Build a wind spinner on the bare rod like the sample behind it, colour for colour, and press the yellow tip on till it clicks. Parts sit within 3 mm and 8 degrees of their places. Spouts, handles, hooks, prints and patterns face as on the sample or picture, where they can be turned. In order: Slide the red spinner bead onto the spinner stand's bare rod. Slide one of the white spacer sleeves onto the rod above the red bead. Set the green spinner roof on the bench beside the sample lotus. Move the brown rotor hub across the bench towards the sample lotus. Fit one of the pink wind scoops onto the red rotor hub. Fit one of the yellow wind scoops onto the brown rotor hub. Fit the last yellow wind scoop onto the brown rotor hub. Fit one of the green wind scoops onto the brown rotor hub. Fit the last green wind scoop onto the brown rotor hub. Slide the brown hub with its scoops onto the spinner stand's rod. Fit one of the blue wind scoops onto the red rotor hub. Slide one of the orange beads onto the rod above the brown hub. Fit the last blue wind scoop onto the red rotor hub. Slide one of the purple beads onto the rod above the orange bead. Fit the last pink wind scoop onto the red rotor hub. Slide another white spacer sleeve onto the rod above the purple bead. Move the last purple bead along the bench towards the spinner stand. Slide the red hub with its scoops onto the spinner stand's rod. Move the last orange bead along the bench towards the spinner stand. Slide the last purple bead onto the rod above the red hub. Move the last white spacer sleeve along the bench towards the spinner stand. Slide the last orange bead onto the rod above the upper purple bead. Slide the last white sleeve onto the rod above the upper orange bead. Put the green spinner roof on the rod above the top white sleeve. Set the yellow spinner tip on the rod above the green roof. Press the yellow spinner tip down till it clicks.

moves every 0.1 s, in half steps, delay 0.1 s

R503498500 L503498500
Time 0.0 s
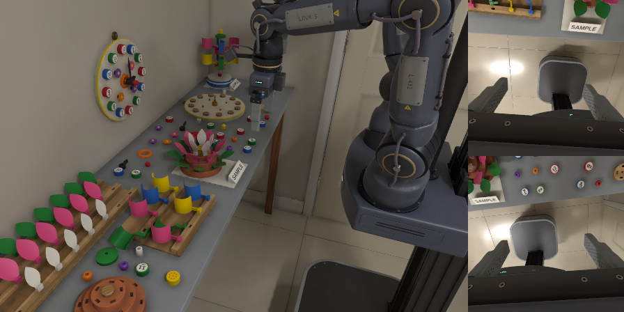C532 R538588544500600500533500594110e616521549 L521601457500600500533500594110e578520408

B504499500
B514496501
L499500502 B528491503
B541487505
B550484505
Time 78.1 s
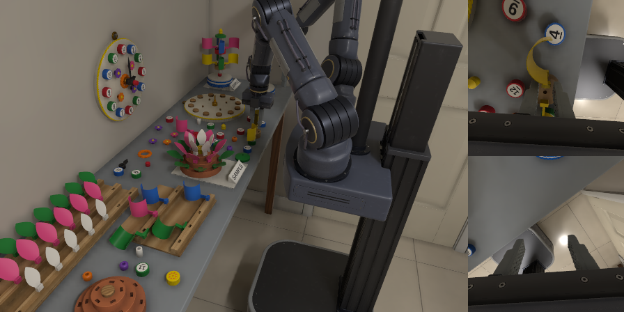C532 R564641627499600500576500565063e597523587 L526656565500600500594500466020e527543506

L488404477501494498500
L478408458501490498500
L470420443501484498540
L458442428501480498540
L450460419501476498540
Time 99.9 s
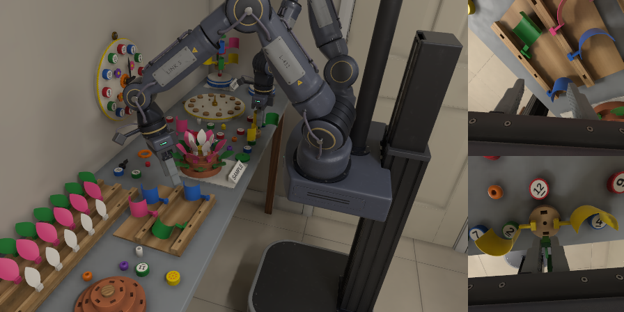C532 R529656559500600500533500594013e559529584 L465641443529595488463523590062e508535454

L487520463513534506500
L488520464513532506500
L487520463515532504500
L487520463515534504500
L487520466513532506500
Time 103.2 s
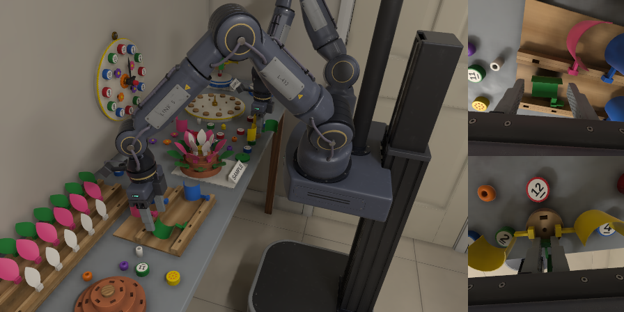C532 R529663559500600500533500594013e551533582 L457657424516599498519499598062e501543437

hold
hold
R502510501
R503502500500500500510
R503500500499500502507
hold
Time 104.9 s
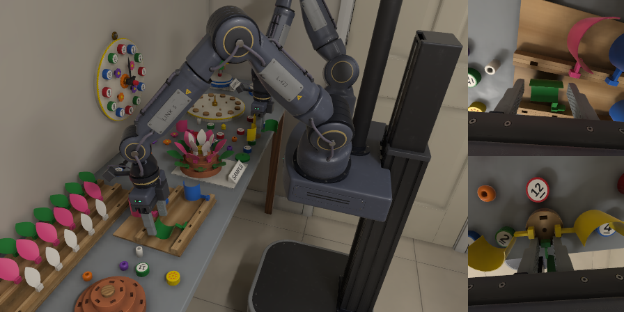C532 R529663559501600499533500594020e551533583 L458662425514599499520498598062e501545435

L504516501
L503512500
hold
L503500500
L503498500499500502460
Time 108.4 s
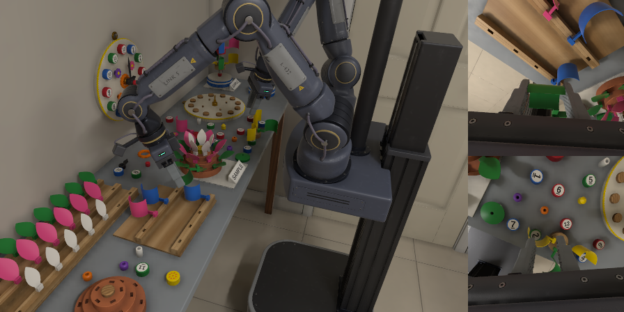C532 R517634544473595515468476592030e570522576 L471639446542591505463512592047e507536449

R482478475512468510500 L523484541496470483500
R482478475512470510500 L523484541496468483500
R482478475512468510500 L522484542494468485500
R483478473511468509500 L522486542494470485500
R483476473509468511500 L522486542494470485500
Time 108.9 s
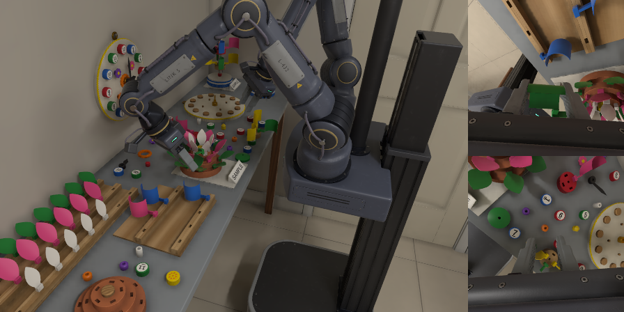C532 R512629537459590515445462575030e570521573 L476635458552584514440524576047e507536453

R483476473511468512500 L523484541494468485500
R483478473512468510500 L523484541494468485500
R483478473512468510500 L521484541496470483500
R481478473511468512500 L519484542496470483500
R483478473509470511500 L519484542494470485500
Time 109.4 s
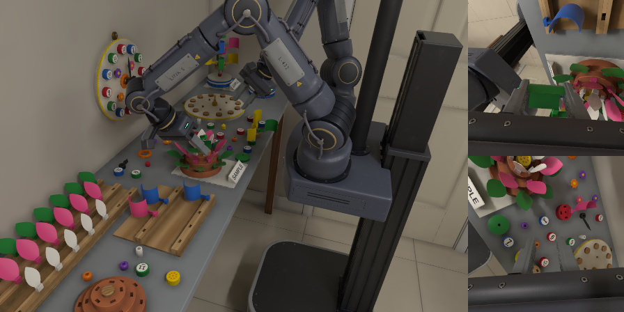C532 R507622530447584510430449550030e571521572 L482631469559577526425538554047e507535456

R485476471511468509500 L521484544494468485500
R485476471512468510500 L521484541494468485500
R483478473511468512500 L519484540494470485500
R485478471511468512500 L519486542494470485500
R485478471512468510500 L519486542496470486500
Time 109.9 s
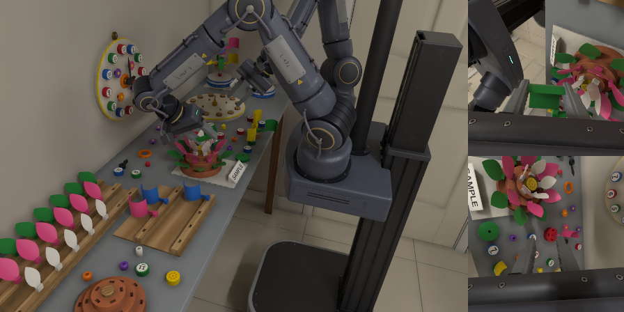C532 R502616522437577501424438521030e571520571 L487627481559570540420553528047e510533458

R485476471512468510500 L519484542496470486500
R485478471511470509500 L518484541494468485500
R487480476509472508500 L519484542494468485500
R490484478508476509500 L518484541494470485500
R493486484505484507500 L516486537496472486500
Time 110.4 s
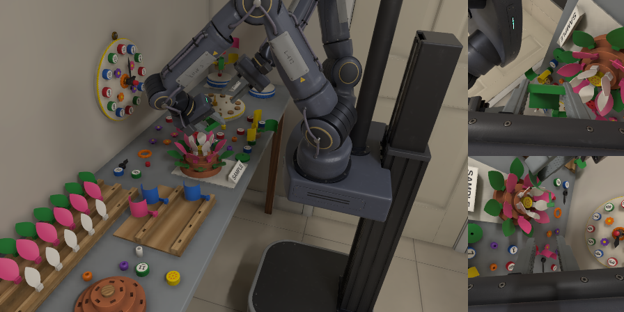C532 R497611514432572490428431493030e571520572 L492623493555564554424565501047e515530458

R498492490503490503500 L514490530496476489500
L510492522496484492500
L507494514500492494500
L503496505501496498500
R501498498 L503498500500498500500
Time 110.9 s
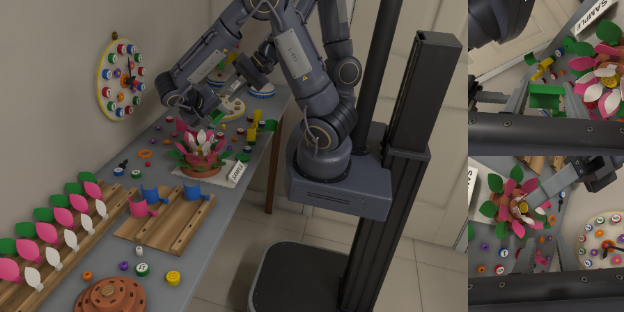C532 R496610513431571487430430487030e571520572 L494621499551561561430571488047e517528458

hold
hold
hold
hold
R496506499
R488512498502498501500
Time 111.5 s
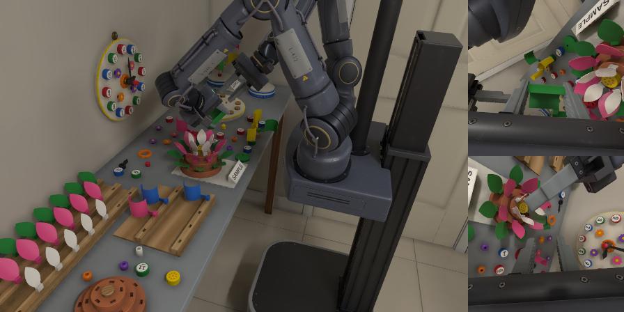C532 R496610512431571487430430487030e570521572 L494621499551561561430571487047e517528458

R478522495
R471530494501498498500
R468532491501498498500
R468530491502498501500
R475524495
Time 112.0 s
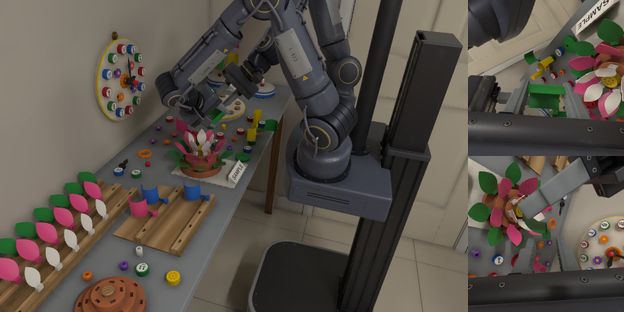C532 R487618510431571487430430485030e558524568 L494621499551561561430571487047e517528458

R483518496
R487514497
R491510498
R497504500
hold
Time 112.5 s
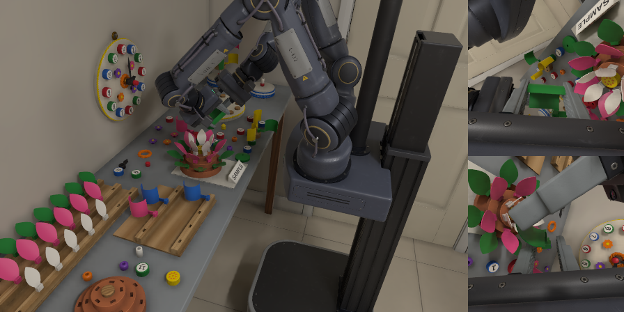C532 R484622510431571487431430484030e553527567 L494621499551561561431571487047e517528458

R502498501500500500470
hold
hold
hold
hold
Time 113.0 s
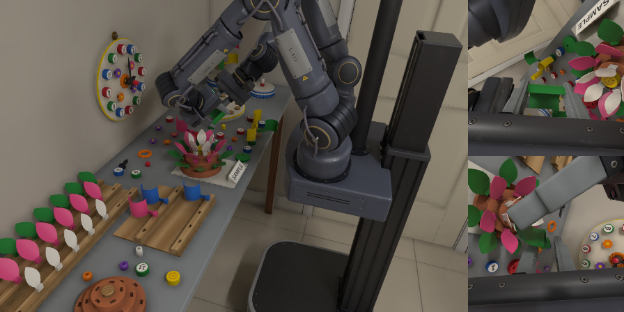C532 R483622510431571487430430484013e553527567 L494621499551561561430571487047e517528458

hold
hold
hold
L502500501500500500519
hold
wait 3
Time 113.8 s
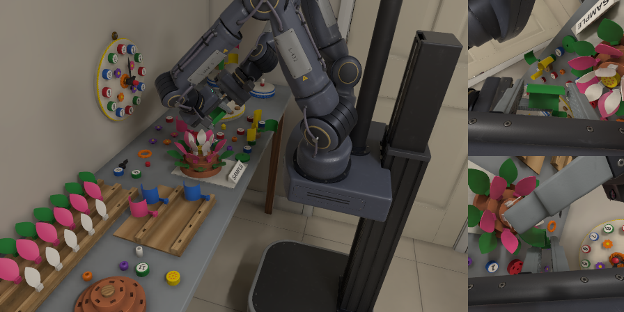C532 R483622510431571487431430484013e553527567 L494621499551561561431571487066e517528458

hold
L503498500
hold
L500496497
L497492495
L490484487
L484476476
L478470471
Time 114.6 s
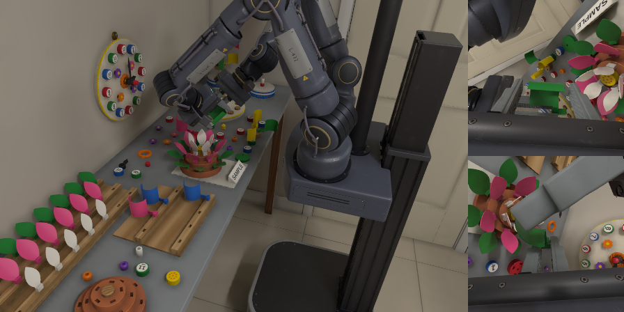C532 R483622510431571487431430484013e553527567 L492619497551561561431571487066e518528457

L476468469
L482472475
L489482483
L494490492
hold
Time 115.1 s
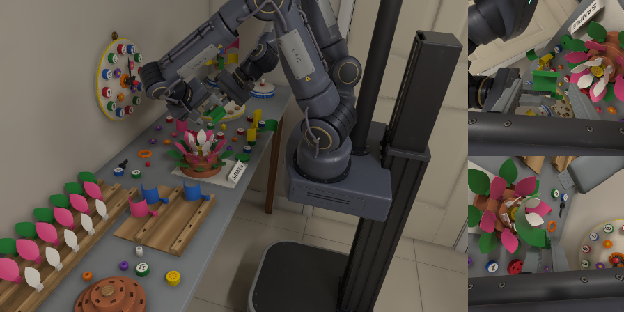C532 R483622510431571487430430484013e553527567 L486612490551561561431571487066e518527454

hold
L503498500
hold
R504500501500502500500 L500496497
R506500505498504499500 L494490492
R508502512497510497500 L489476485
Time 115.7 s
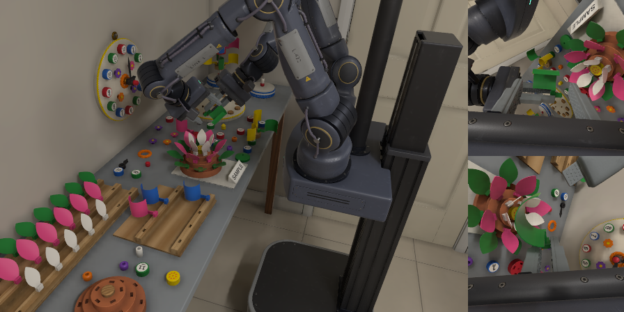C532 R484622510431572488430430486013e553527567 L485611489551561561431571487066e518527454

R511506517494518495500 L484456479
R516508524491524492500 L488464474493496502463
R520510530489528491500 L496494473483488504500
R520512532489530491500 L505524475476482506500e524488502
R521514534489532491500 L505536473474480507500
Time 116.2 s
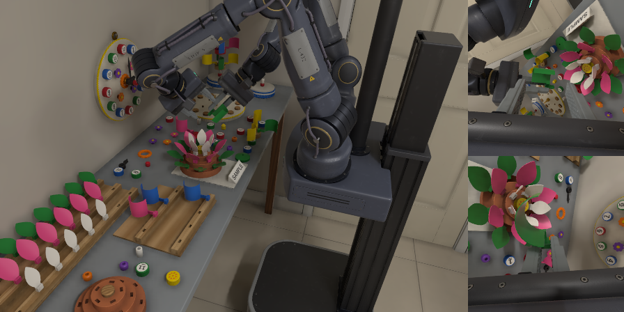C532 R488625517435576497424435508013e554526568 L483608482544569558430567474044e523525452

R521514534489532491500 L506540471474480507500
R521512531488532490500 L505542470474478507500
R521512531488532490500 L506542471474480507500
R523512532489532491500 L506540471472480505500
R523512532489532491500 L506538471474480507500
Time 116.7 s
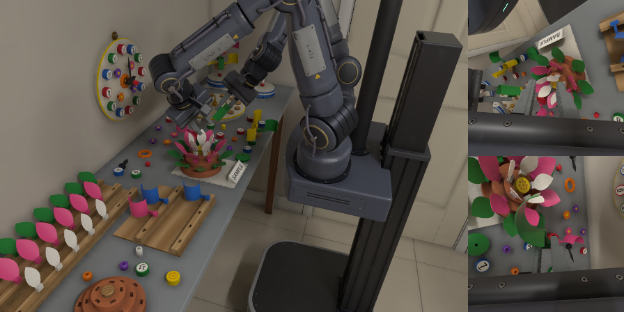C532 R493628526442581507426444538013e556526569 L484619474530584546435553446029e528522452

R523512532489532491500 L505540470472480508500
R523512532489532491500 L506540468471480507500
R522512529488530490500 L506540471474480507500
R522512529488530490500 L507540470474480507500
R522512529489532491500 L507540470472480505500
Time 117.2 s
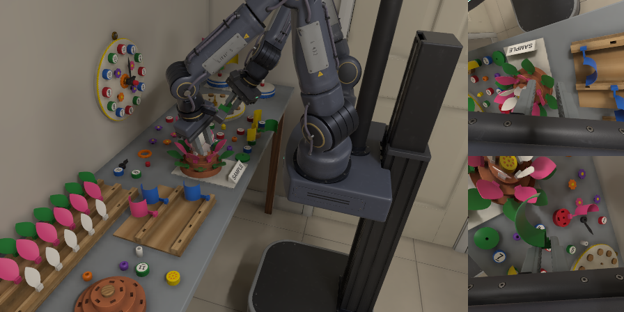C532 R499632534454588514437457565013e558526572 L485631465517595527445532423029e531521456

R522512529489532491500 L507538470474480507500
R521512531488532490500 L506538468472480508500
R522512529488530490500 L506540468474480507500
R524512528489530491500 L507548470474480507500
R522512529489532491500 L506556474478484505500
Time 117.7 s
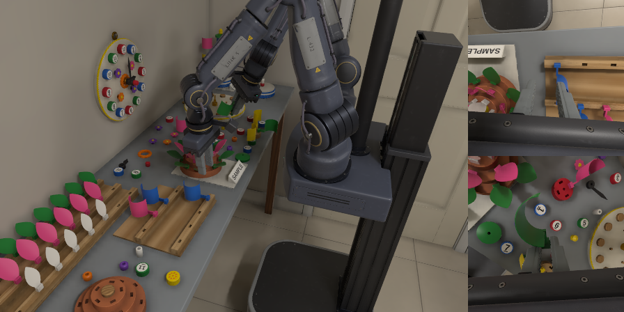C532 R505636542466593516457470585013e560526575 L486643456508600504461507408029e528523467

R522512529489532491500 L504564483486490504500
R521512528489530491500e503506521 L503558490493494502500
R522512526489530488500 L504538495
R524512528488532490500 L503520500499500502500
R522510526489532491500
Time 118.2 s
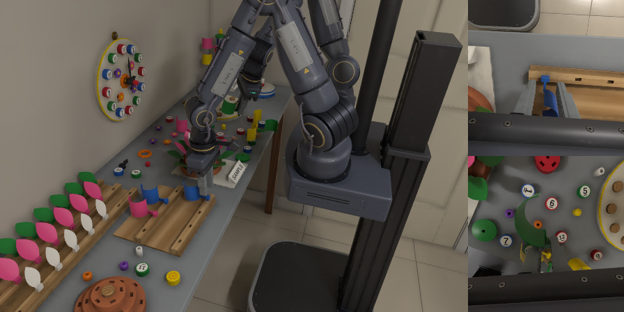C532 R510639550480597514483483597013e562527580 L487656454507600498466500406029e518530472

R524510528489532491500
R522510526489530491500
R522512526489530491500
R521512525489532491500
R522514526488532490500
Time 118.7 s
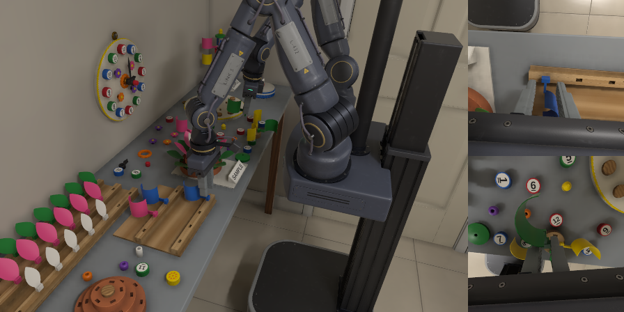C532 R516643558492599507512494599013e565527584 L487656454506600497466500406029e518530472

R522518526488530490500
R520532522491526492500
R514552514494520495500
R509554508497512497500
R506540502498504499500
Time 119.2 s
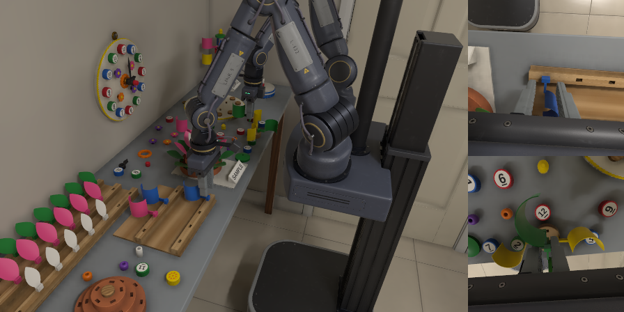C532 R520654563500600500533500594013e559532588 L487656454506600497466500406029e518530472

R503520500
hold
hold
hold
R501500498
hold
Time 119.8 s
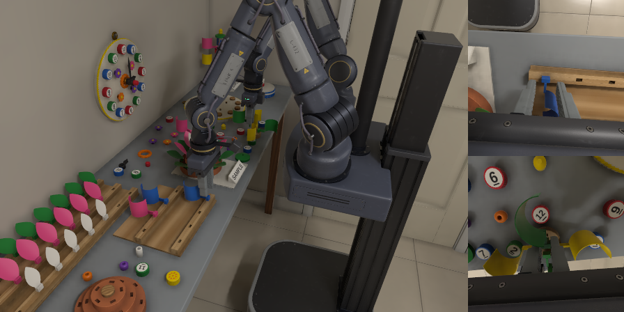C532 R520656563500600500533500594013e557533588 L487656454506600497466500406029e518530472

L501500498
hold
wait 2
R501506498
R501514498498502499500
R500516500
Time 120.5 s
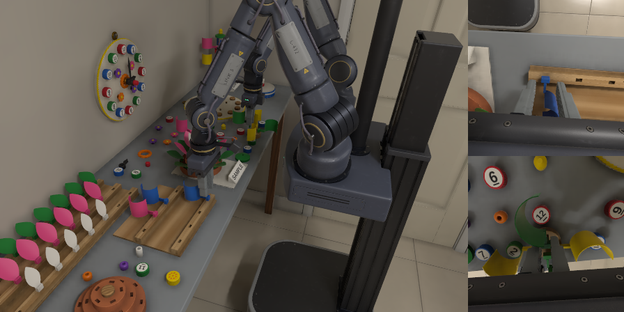C532 R520658563500600499533500594013e555534588 L487656454506600497466500406029e518530472

R502514501
R503512500
R503512497
R501516498
R503522500
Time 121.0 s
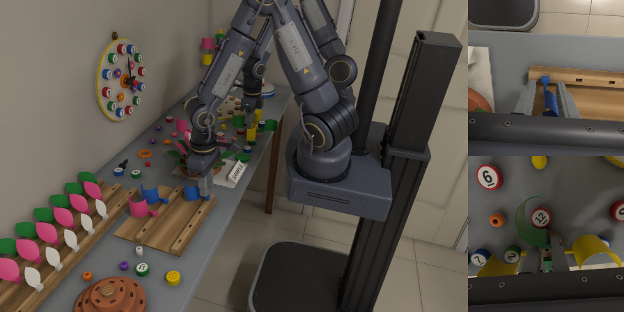C532 R520662563501600499534500594013e552536588 L487656454506600497466500406029e518530472

R503524500
R503520500
R503518500
hold
hold
R503510500
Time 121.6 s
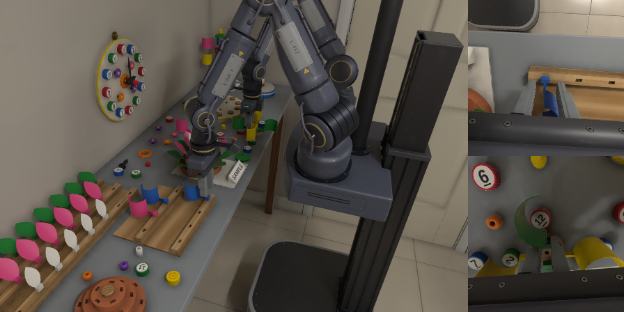C532 R520663563500600500534500594013e550537588 L487656454506600497466500406029e518530472

R503500500500500500510
R503500500500500500507e502504507
Re499504507
hold
R501496498
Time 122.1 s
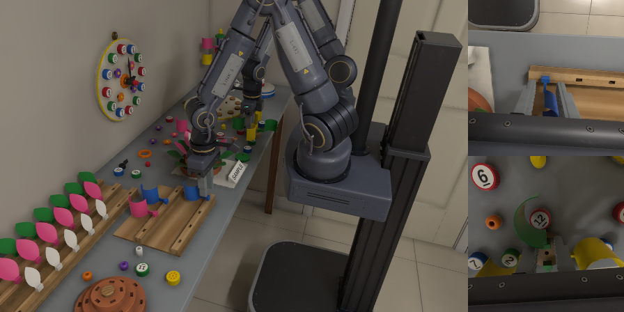C532 R520664563500600500534500594020e550537588 L487656454506600497466500406029e518530472

hold
hold
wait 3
R503490500
R503474500
R503452500
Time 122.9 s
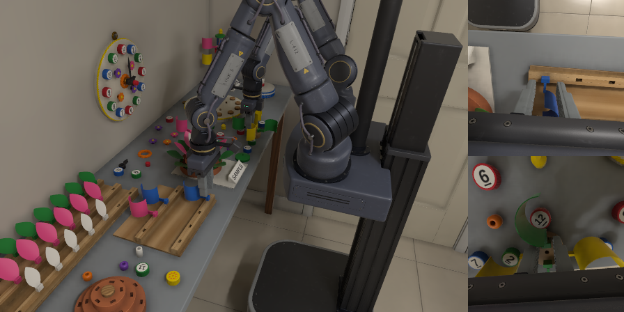C532 R520662563500600500534500594020e553535589 L486656454506600497466500406029e518530472

R506436505500500500540
R521432528
R536442551
R542466559 L502498501
R538496551502500501500
